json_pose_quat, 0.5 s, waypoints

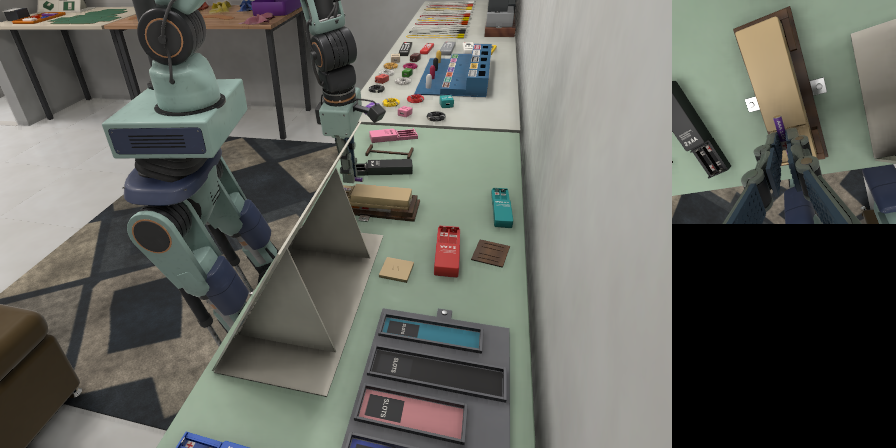R 366 -16 87, 4 17 -99, -19 -97 -17, 8. Base. Camera 472 -951 588, -13 82 -56, 99 11 -6
{"arm": {"position": [0.366, -0.016, 0.087], "rotation": [0.085, -0.992, 0.097, -0.013], "gripper": 0.008}, "base": [0.000, 0.000, 0.000]}

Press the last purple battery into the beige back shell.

{"arm": {"position": [0.332, -0.017, 0.075], "rotation": [0.096, -0.992, 0.085, -0.008], "gripper": 0.006}}
